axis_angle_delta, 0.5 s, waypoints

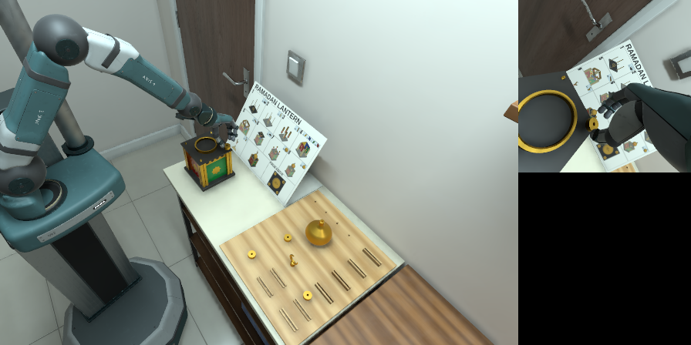R 188 566 184, 23 3 -97, -6 100 2, 32, tips 15 23 124, 24 71 125, 6 71 125. Base. Camera 826 -14 943, -43 52 -73, 75 66 3

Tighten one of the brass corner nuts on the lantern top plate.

position: -0.1 -0.3 -1.6; rotation: 0.07 -0.65 0.76 16.7; gripper: 3.3; thumb: 0.0 0.0 0.0; index: 0.0 -0.1 0.0; middle: 0.0 0.0 0.1
base: 0.0 0.0 0.0
